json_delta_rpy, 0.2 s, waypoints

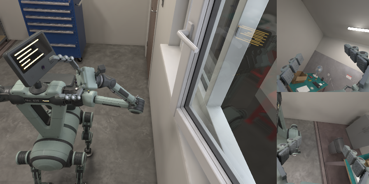R 305 -301 1198, 39 66 -64, 92 -33 22, 116. L 444 267 1404, 61 -61 51, -75 -23 62, 116. Camera 977 502 1811, -76 5 -65, 2 100 6

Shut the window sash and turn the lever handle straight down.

{"left": {"position": {"x": -1.2, "y": 13.9, "z": 17.0}, "rotation": {"roll": -9.0, "pitch": -2.8, "yaw": -2.3}}}
